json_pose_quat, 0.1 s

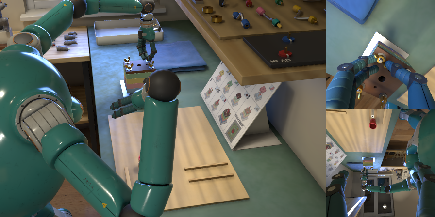R 302 -243 332, 8 76 -64, -100 10 -1, 126, tips 0 -75 146, 12 74 147, -12 74 147. L 600 445 143, 0 0 -100, 29 -96 0, 13, tips 0 18 145, 12 -14 147, -12 -11 146. Base. Camera -23 -1096 877, 35 78 -52, 91 -42 0
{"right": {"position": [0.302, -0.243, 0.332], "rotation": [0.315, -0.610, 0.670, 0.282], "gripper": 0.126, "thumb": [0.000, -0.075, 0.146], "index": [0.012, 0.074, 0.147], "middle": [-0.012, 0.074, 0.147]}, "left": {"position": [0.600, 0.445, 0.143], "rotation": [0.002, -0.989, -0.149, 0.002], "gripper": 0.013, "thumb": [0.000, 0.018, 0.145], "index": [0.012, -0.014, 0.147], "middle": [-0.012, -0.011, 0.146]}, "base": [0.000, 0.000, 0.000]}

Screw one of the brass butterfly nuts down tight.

{"left": {"position": [0.599, 0.447, 0.142], "rotation": [-0.004, -0.999, 0.051, 0.003], "gripper": 0.000, "thumb": [0.000, 0.016, 0.146], "index": [0.012, -0.010, 0.145], "middle": [-0.012, -0.012, 0.146]}}
